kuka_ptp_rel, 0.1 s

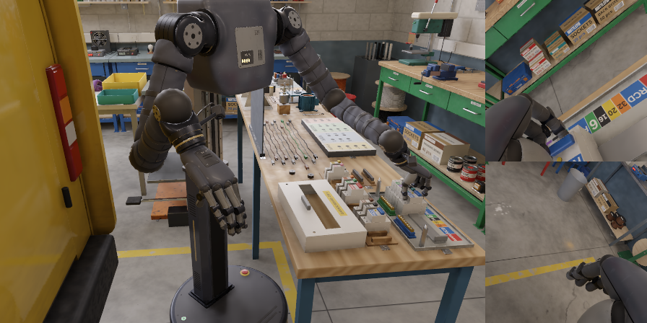R joints 0 26 32 120 38 -95 -12, 428 -435 283, 0 0 -100, 100 0 0, 96, tips 15 -12 123, 21 106 124, 4 106 125, -13 107 122, -28 104 102. L joints 27 26 -40 74 -1 -74 83, 584 303 69, 2 0 -100, -66 -75 -2, 27, tips 15 -16 124, 15 -72 125, 6 -44 63, -10 -43 56, -22 -41 51. Torso joints 930. Base. Camera 870 -843 664, -62 67 -41, 73 68 0

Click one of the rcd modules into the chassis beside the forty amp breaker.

R: PTP_REL {A1 0.03, A2 0.00, A3 -0.07, A4 0.03, A5 -0.05, A6 -0.02, A7 0.05}
L: PTP_REL {A1 -0.42, A2 0.80, A3 0.51, A4 2.83, A5 0.41, A6 -2.03, A7 -0.41}
L: GRIP(31.1)
L: SET_thumb({thumb_x 0.0, thumb_y 2.0, thumb_z 0.1})
L: SET_index({index_x 0.1, index_y -1.6, index_z 0.1})
